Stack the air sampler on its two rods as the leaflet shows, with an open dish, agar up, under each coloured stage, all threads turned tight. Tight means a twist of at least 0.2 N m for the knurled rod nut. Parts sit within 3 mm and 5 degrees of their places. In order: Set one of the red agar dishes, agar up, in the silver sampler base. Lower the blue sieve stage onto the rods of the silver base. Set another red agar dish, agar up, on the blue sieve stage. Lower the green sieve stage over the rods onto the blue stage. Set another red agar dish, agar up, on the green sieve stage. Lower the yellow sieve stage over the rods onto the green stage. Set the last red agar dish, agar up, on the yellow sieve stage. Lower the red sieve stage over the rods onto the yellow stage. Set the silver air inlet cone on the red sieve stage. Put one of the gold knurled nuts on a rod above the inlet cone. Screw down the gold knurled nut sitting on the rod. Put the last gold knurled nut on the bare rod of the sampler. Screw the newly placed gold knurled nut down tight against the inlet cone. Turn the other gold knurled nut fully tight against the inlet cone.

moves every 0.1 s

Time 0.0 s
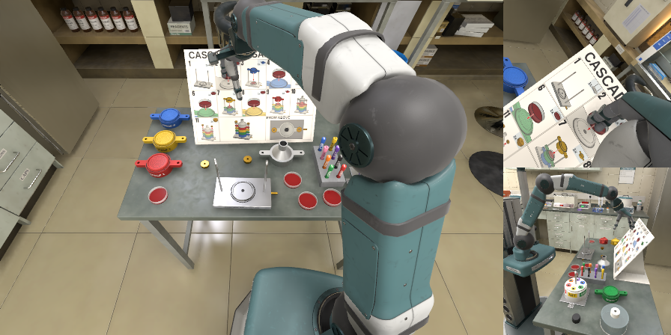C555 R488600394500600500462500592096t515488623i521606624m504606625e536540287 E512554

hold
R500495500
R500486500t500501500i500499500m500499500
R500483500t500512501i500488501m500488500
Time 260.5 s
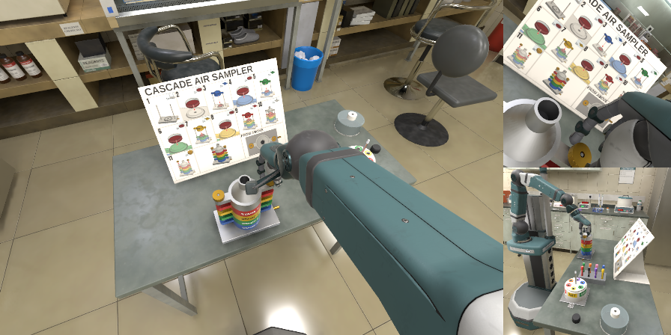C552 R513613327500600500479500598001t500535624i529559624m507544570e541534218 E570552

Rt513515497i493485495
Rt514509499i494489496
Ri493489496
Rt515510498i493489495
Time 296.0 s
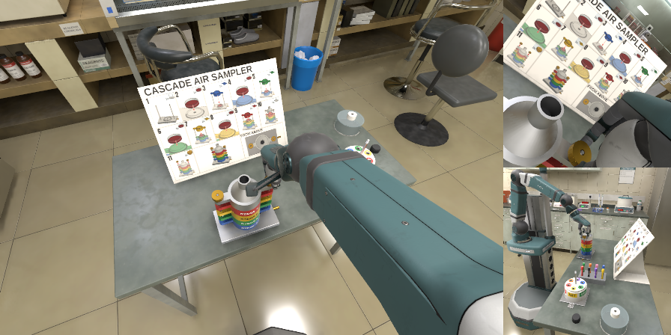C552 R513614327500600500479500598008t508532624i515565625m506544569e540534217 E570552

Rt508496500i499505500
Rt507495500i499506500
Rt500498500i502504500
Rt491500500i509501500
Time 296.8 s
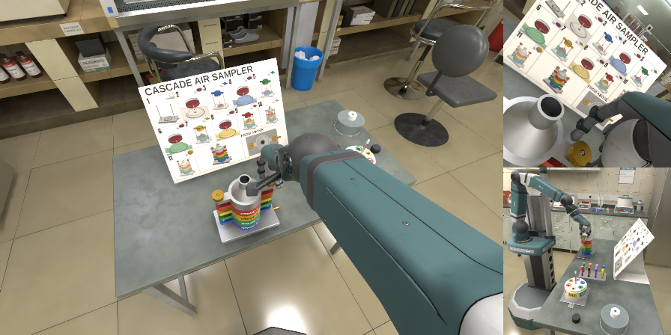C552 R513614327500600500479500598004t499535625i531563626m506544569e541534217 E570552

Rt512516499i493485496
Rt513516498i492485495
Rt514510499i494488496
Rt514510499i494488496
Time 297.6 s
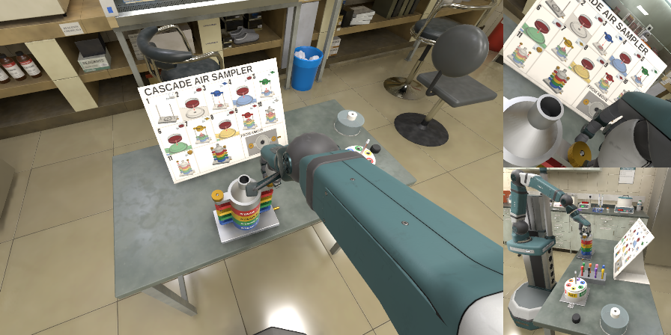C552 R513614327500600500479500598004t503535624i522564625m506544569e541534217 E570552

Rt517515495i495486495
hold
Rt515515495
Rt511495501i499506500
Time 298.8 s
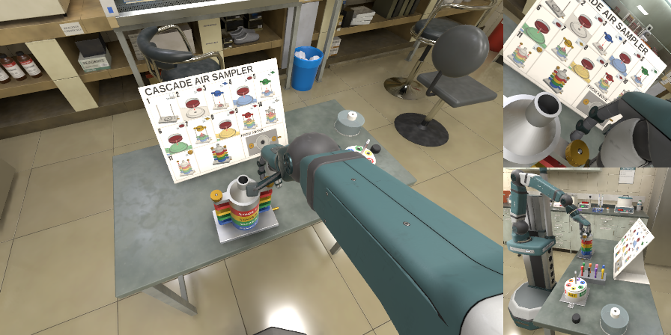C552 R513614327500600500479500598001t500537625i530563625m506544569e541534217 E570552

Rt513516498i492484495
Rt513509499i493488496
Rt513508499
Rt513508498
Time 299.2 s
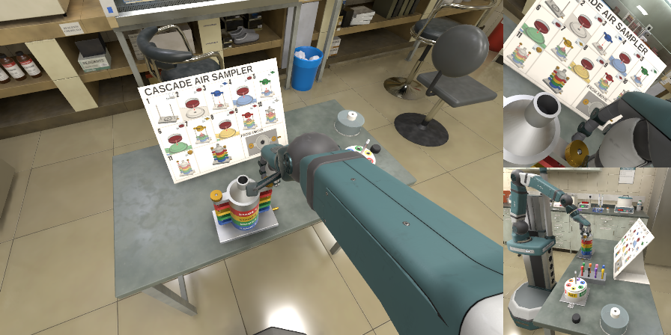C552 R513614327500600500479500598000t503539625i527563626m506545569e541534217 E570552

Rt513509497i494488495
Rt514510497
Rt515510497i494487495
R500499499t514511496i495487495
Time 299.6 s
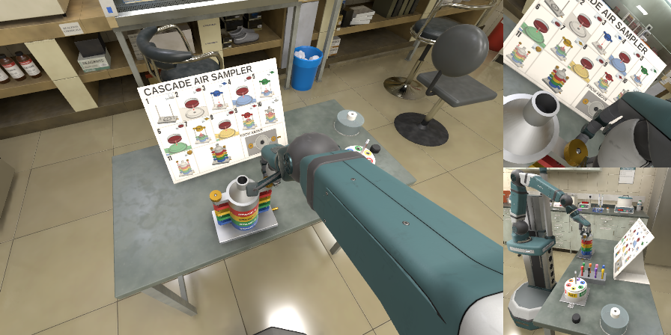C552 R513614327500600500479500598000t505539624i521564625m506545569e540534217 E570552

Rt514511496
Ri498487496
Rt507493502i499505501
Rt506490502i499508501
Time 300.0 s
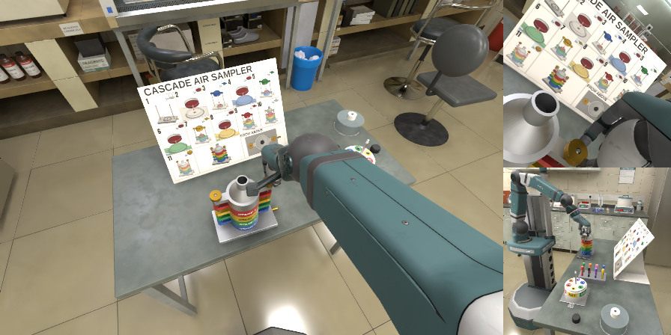C552 R513614327500600500479500598004t507535624i518565625m506545569e541534217 E570552

Rt506490501i501508500
Rt501495501i504504500
Rt493501500i509499500
Rt488505500i511495500
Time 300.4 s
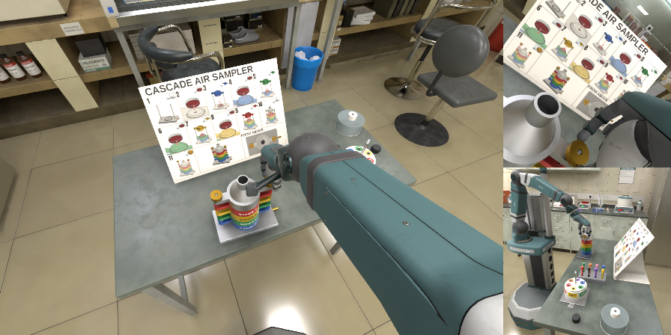C552 R513614327500600500479500598013t506529625i524570626m506545569e541534217 E570552

Rt489507499i510493500
R501500500t497509499i504492499
Rt506513500i497488498
Rt512516499i492485496
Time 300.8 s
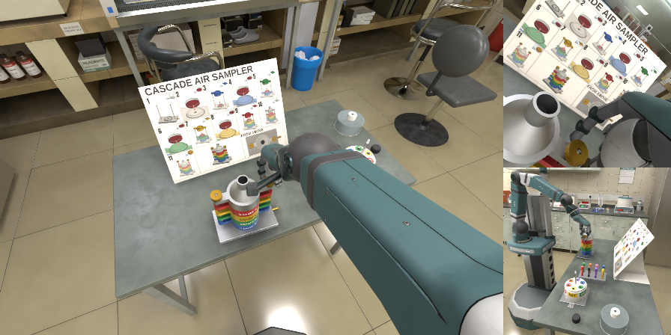C552 R513614327500600500479500598000t502539625i530562625m506545569e541534217 E570552

Rt514510499
R500500499i494488496
Rt512508499i495488496
Ri495488496
Rt512508498i494488495
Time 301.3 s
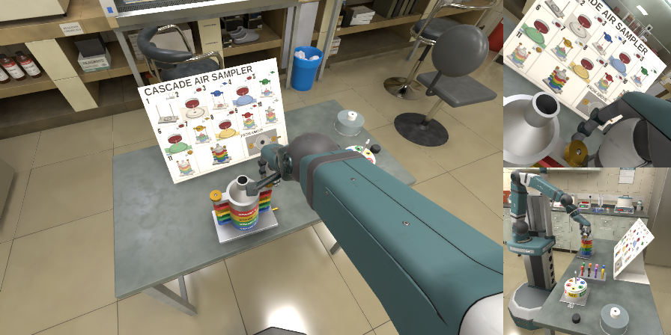C552 R513614327500600500479500598000t503539625i527562626m506545569e541534217 E570552

hold
R500500499t513509497
Ri496488496
Rt513509497
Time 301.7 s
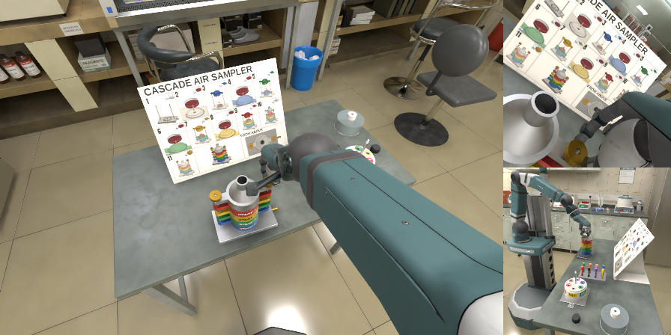C552 R513614327500600500479500598000t505539624i523563625m506545569e541534217 E570552

Rt502495501i500502500
Rt500492501i502505500
Rt499491501i503506500
Rt499495501i504503500
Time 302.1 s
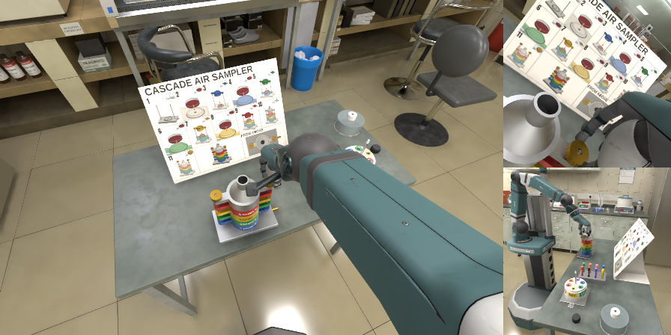C552 R513614327500600500479500598009t504532624i524567625m506545569e541534217 E570552

Rt497499500i505500500
R501500500t495503500i506497500
Rt494505500i505496500
Rt497506500i502495500
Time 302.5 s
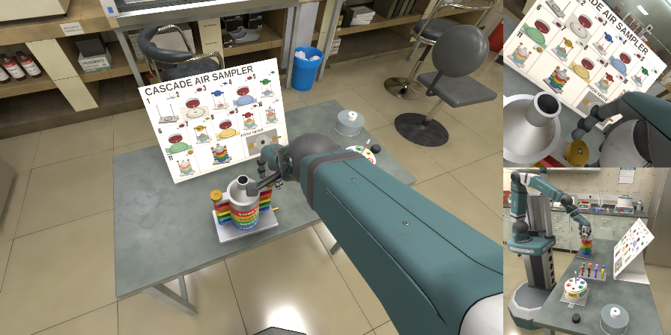C552 R513614327500600500479500598008t499532625i531566625m506545569e541534217 E570552

Rt504510500i497491499
Rt511514499i493486497
Rt513516498i492484495
Rt513509499i494488496
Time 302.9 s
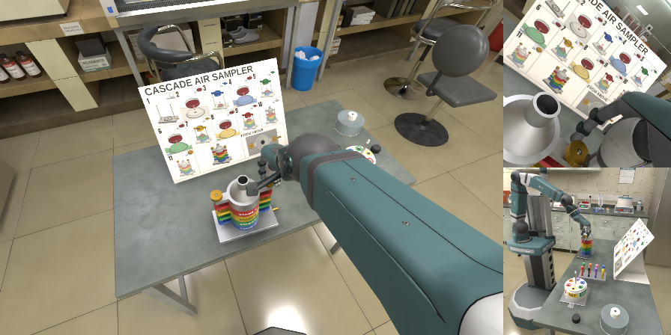C552 R513614327500600500479500598000t502540625i529561626m506545569e541534217 E570552

hold
Rt512507499i495488496
hold
Rt512508499
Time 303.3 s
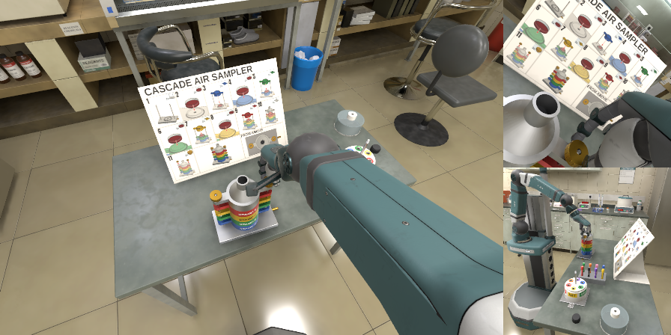C552 R513614327500600500479500598000t503539624i527562626m506545569e541534217 E570552

Ri495488496
R500499499
Rt512509498
hold
Rt499496500i501502499
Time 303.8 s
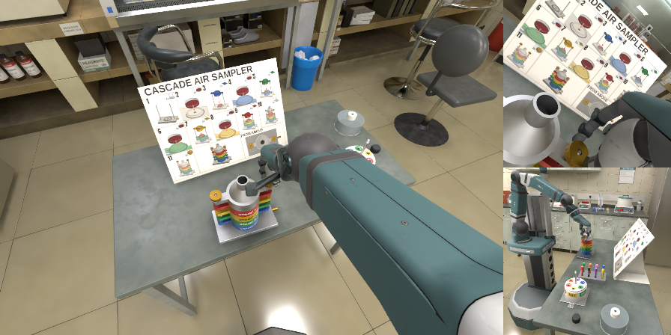C552 R513614327500600500479500598000t503539624i526562626m506545569e541534217 E570552

Rt497494501i503504500
hold
Rt497497500i503501500
Rt498500500i503499500
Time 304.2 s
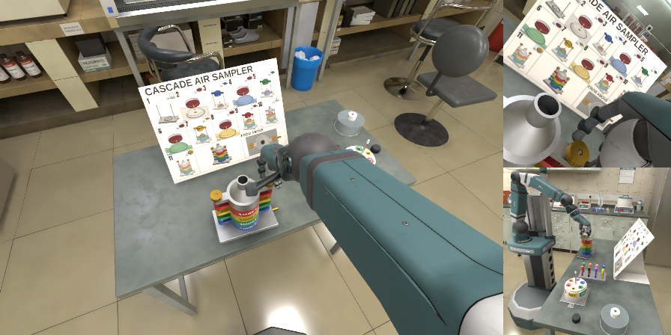C552 R513614327500600500479500598007t500533625i529566626m506545569e541534217 E570552

R501500500t497502500i503498500
Rt499503500i502497500
Rt503506500i498495499
Rt509512499i494489497
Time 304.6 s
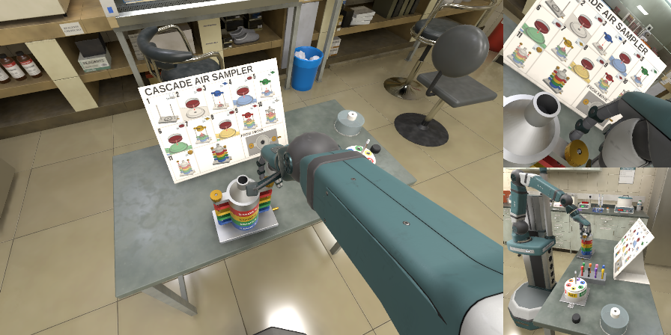C552 R513614327500600500479500598003t498536624i531563626m506545569e541534217 E570552

Rt513515498i492485495
Rt514509499i493488496
hold
hold
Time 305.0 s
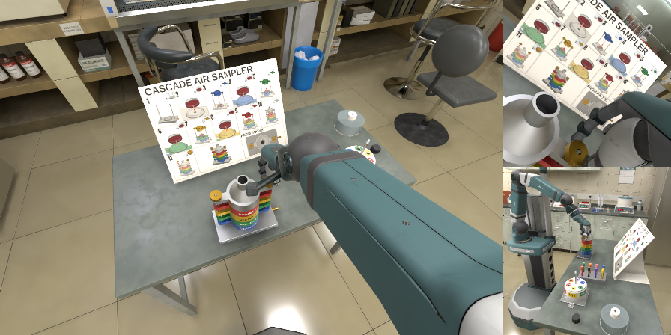C552 R513614327500600500479500598000t503539624i527562625m506545569e541534217 E570552

Ri496489497
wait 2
Ri496488496
R500500499
hold
Rt509511498i496486495
Rt503505499i499493497
Rt497497500i503501499
Rt496494501i504503500
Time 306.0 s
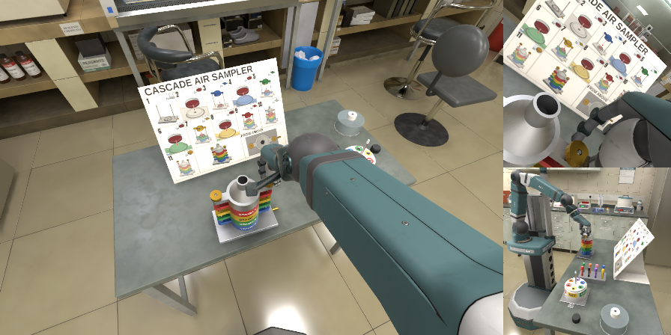C552 R513614327500600500479500598000t501539624i528562625m506545569e541534217 E570552

Rt500492500i500505500
Rt506492500i493507500
Rt512493500i488507500
Rt513494500i488505500
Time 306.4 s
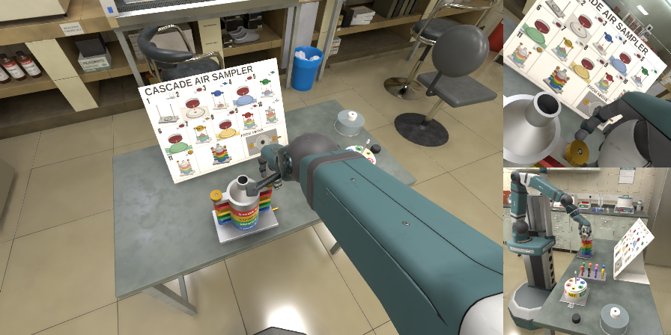C552 R513614327500600500479500598010t504531625i525569625m506545569e541534217 E570552

Rt499500500i500499500m500500501
Rt504496500i497498500m500499504
Ri497498500m500499505
Rt506496499i496500500
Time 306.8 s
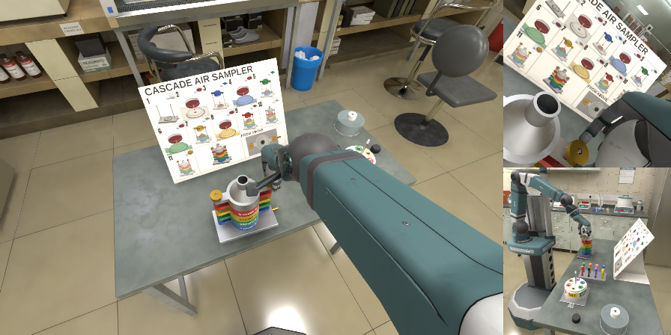C552 R513614327500600500479500598016t513526625i517570625m506544573e541534217 E570552

R498499498500499500500i498500500
R497499496t501499500
R497499497500499500500
hold
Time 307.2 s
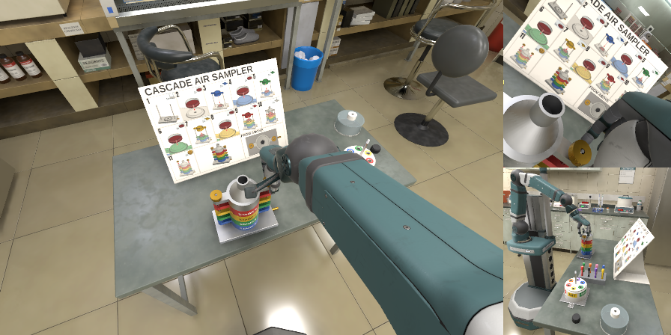C552 R512614326500600500478500598018t515524624i515570625m506543574e541533217 E570552

hold
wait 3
Rt500506500i500495500
hold
Rt500506500i500495500
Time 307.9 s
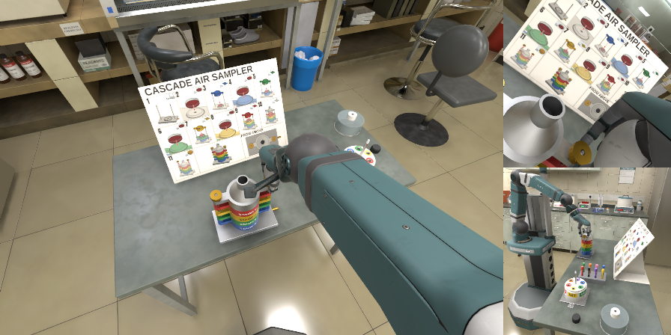C552 R512614326500600500478500598013t515528625i515568626m506543574e541533217 E570552

Rt500505500i500500499
Rt500502499i500496499
Rt501507498i501490498m500500498
Rt501513496i502484496m500500497
Rt501515495i502483495m500500497
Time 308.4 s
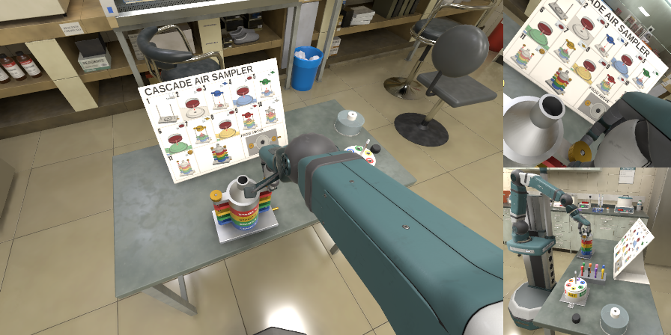C552 R512614326500600500478500598010t515530624i515567625m506543572e541533216 E570552

Rt501515495i502483495m500500497
Rm500500497
Rm500500497
Rm500500497
hold
Rm500500497
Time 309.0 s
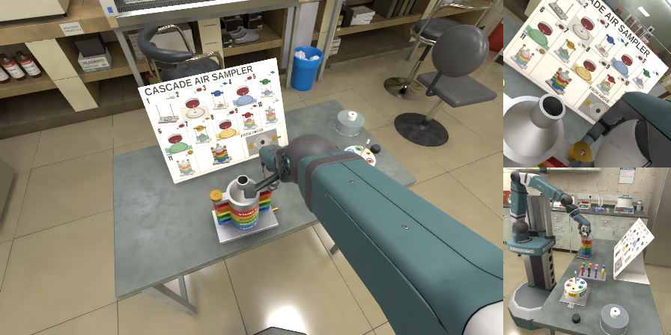C552 R512614326500600500478500598009t515531624i515566625m507544567e541533217 E570552

hold
Rm500500497
hold
hold
Rm500501499
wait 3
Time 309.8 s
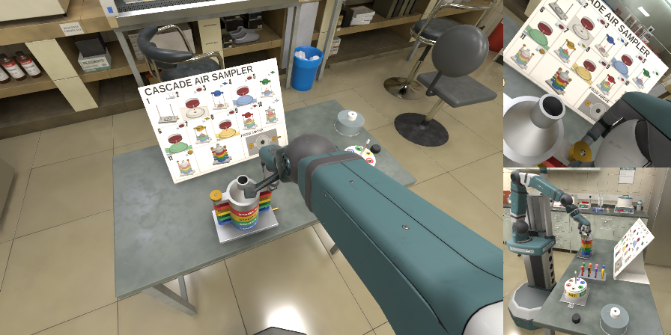C552 R512614326500600500478500598009t515531624i515567625m507545563e541533216 E570552

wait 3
R500499499
hold
hold
Rt501510497i502490497m500500501
Rt500497500i500503500m500500502
Rt499495500i501505500m500500503
Rt494497500i506503500
Rt488501500i512498500m500500502
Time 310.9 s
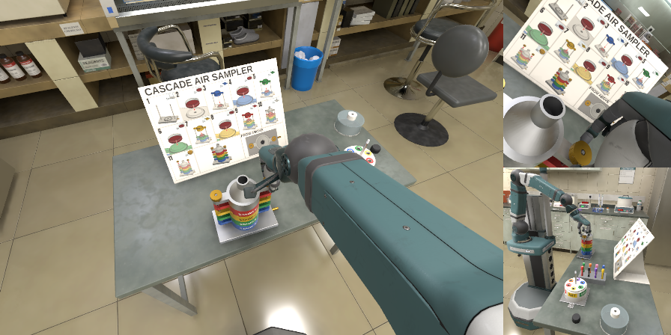C552 R512614326500600500478500598015t511527624i519571625m507545566e541533216 E570552

Rt485506500i514494500m500500502
Rt489508500i510492500
Rt498510500i502491499m500500502
Rt508514499i495487497
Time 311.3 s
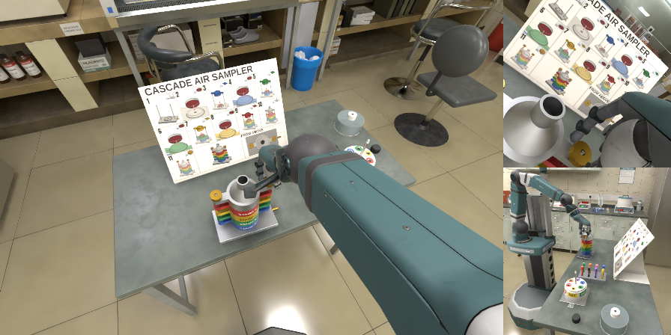C552 R512614326500600500478500598002t500536624i530562625m507545568e541533216 E570552

Rt512516497i492484495
Rt514510498i494488496
Ri494488496m500500501
Rt515509498
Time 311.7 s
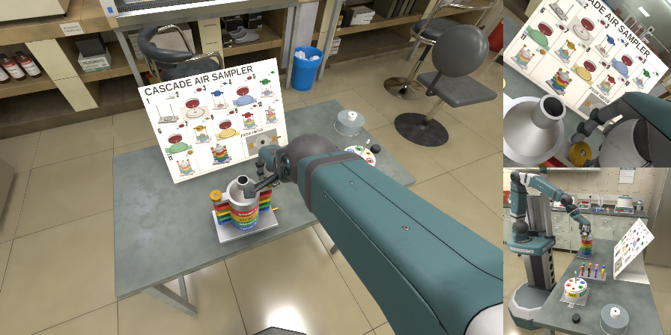C552 R512614326500600500478500598001t501537624i527561625m507545569e541533216 E570552

Rt515511497i493488495
Rt516512497
Rt514514495i493487495
Rt514515494
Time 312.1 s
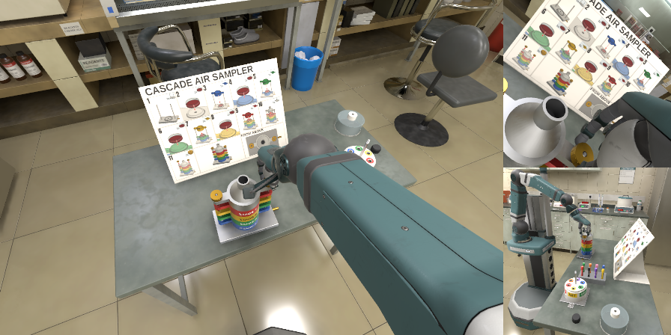C552 R512614326500600500478500597007t507533624i521565626m507545569e541533216 E570552

Ri495485495
Rt513517494
Rt507499500i496502499
R503499499t507496500i498504499
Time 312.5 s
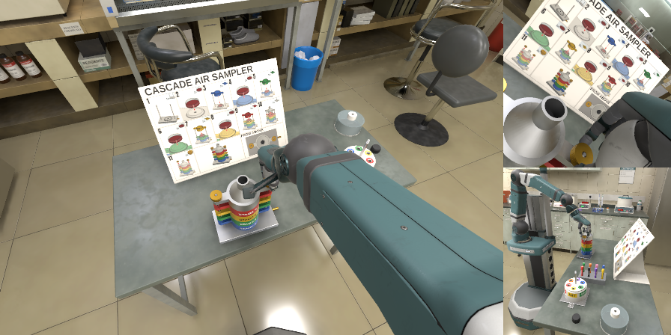C552 R512614326500600500477500597011t511530624i515568626m507545569e541533216 E570552

Rt506496500i499505500
Rt498497500i504502500
Rt490500500i509499500
Rt486505500i514495500
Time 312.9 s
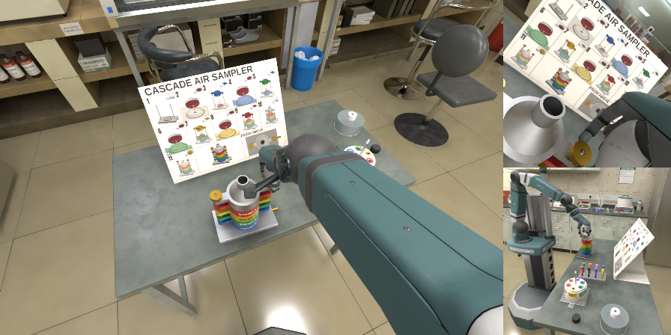C552 R512614326500600500478500598015t511527624i519570625m507545569e541533216 E570552

Rt486507500i512493500
Rt495509500i506492500
Rt504512499i497488498
Rt512516498i493484496
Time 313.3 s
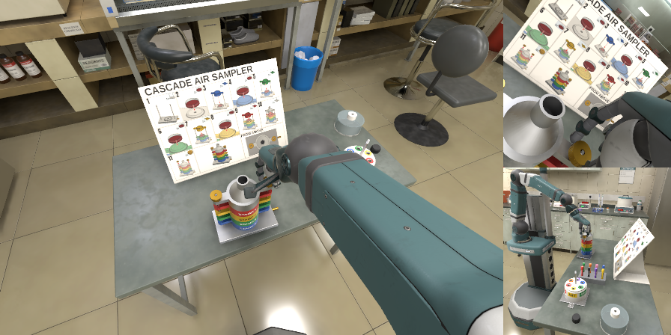C552 R512613326500600500478500598001t501537624i529561625m507545569e541533216 E570552

Rt514510499i493487496
hold
Rt514510498i494488495
Rt514510497i494488495
Rt515511496i493487494
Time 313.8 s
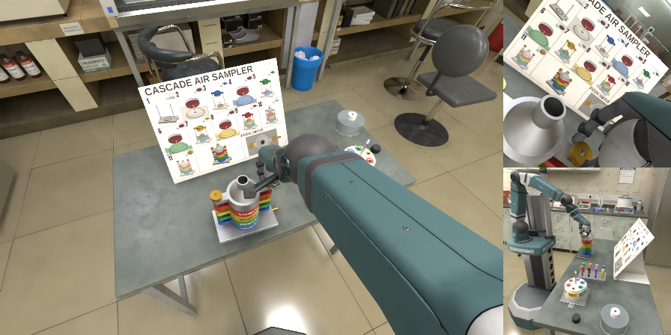C552 R512614326500600500478500597003t503535624i526562626m507545569e541533216 E570552

Rt515512496i493487495
Rt513515495i493486495
Rt512516494
Rt513517494i496485495
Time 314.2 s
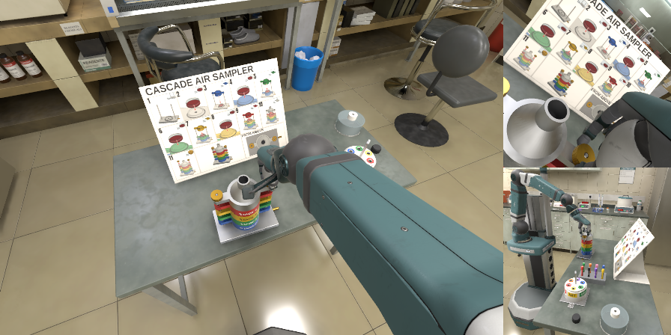C552 R511614325500600500477500597008t512532624i518565626m507545569e541533216 E570552

Rt507499500i496501500
R505500501t500496500i497503500
Rt499494499i499505499
R503500500t497496499i501503499
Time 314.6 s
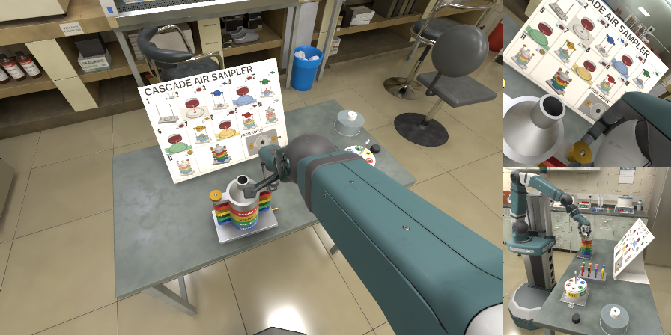C552 R512614326500600500478500598014t515528624i515570625m507545569e541533216 E570552

Rt492499500i507501500
Rt487503500i512497500
R500500500t486507500i514493500
Rt491508500i509492500
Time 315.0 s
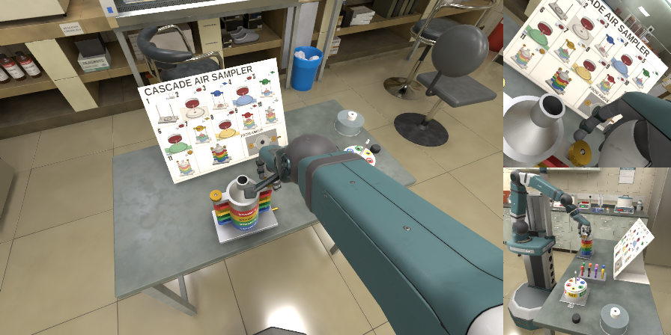C552 R512614326500600500478500598010t501531624i529566625m507545569e541533216 E570552

Rt500511500i501490499
Rt509515499i494486497
Rt512516497i492484495
Rt514510499i494488496
hold
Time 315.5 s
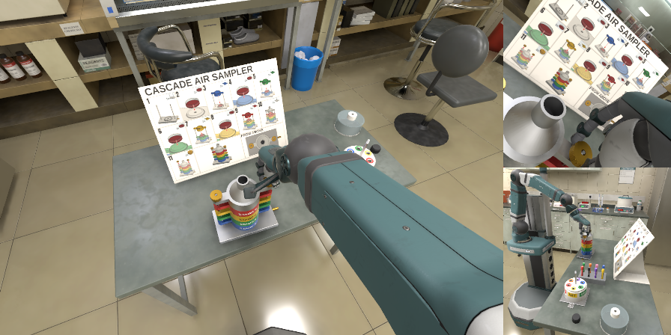C552 R512614326500600500478500598000t502538624i528561626m507545569e541533216 E570552

Rt514510498i494488496
R501500500t514511497i494488495
Rt515511496i494487495
Ri494487495
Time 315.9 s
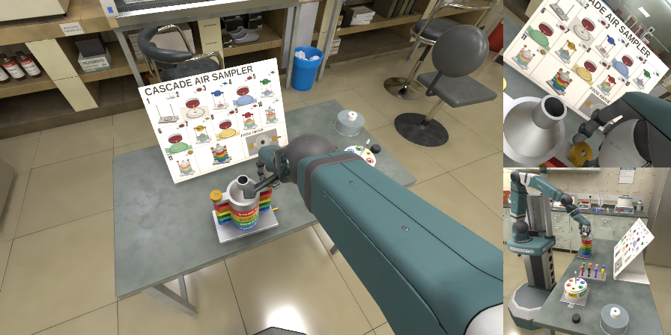C552 R512614326500600500478500597002t502536624i525562626m507545569e541533216 E570552

Rt516513496i494487495
hold
Rt513516495i496486495
Rt507514495i498488495
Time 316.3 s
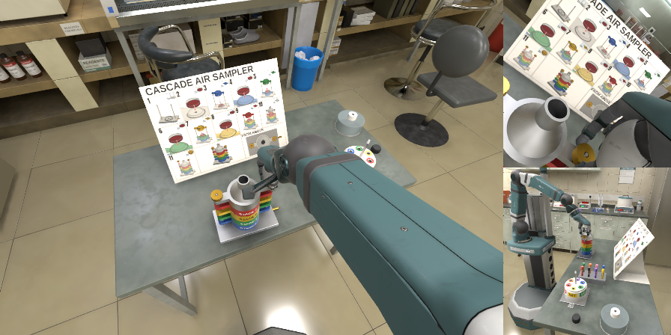C552 R511614325500600500477500597007t508532624i520564626m507545569e541533216 E570552

R505499501t505504498i499497498
Rt503496500i499506500
Rt503495500i499506500
Rt503496500i498504500
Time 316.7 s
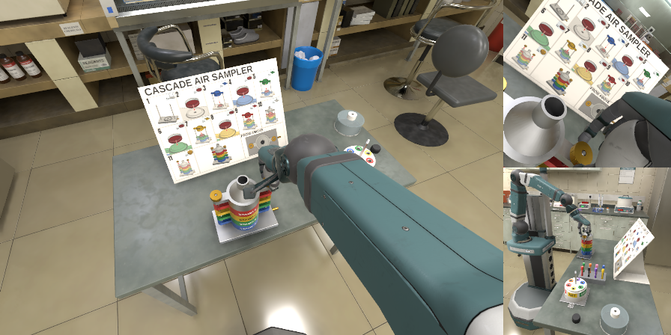C552 R512614326500600500478500597013t510529624i519569625m507545569e541533216 E570552

Rt503497500i497502500
R500500500t504498500i496501500
Rt499500500i501500500
Rt500499500i500499500m500500502
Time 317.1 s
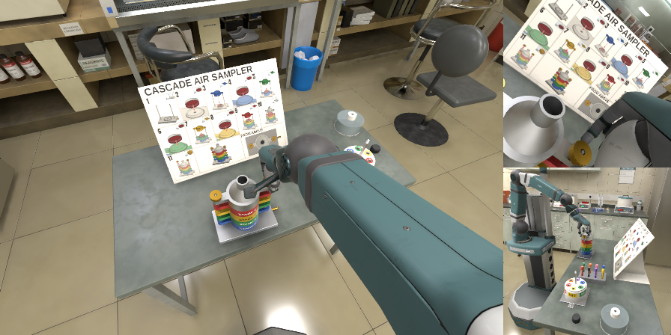C552 R512614326500600500478500598017t513526624i516571625m507545569e541533216 E570552

Rt502498501i499498500m500499505
hold
Rt502504501i499496500
Rt501505500i500495500
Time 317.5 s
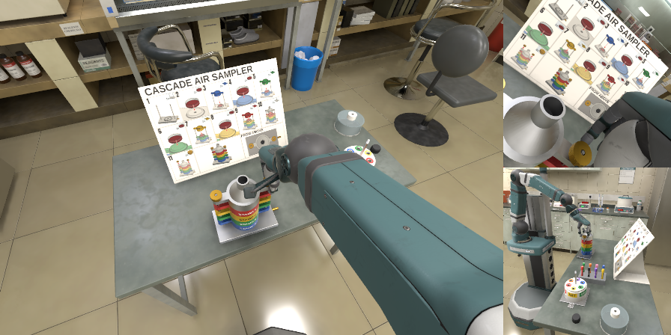C552 R512614326500600500478500598016t515525625i515570626m507543574e541533216 E570552

Rt500506500i500499500
Rt500505500i500501500
R501500499t500502500
Rt500504498i500492498m500500499
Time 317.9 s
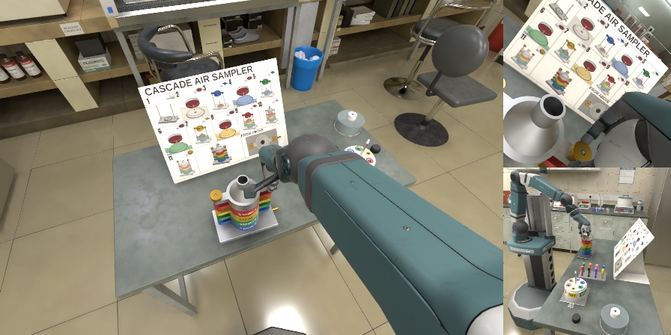C552 R512614326500600500478500598011t515530625i515570626m507544574e541533216 E570552

Rt501509497i502485497m500500497
Rt501514495i502481495
Rm500500497
Rm500500497
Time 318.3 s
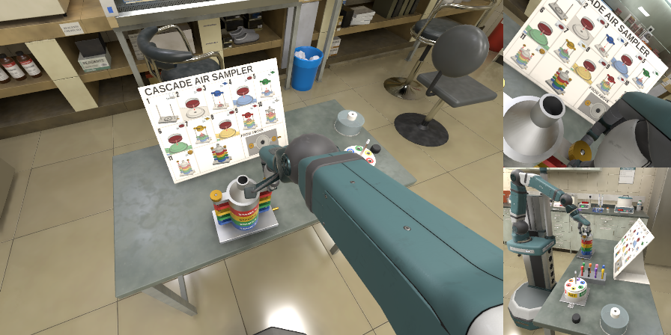C552 R512614326500600500478500598009t516532624i515568625m507544571e541533216 E570552

Rm500500497
Rm500500497
Rm500500497
hold
Rt500513496m500500497
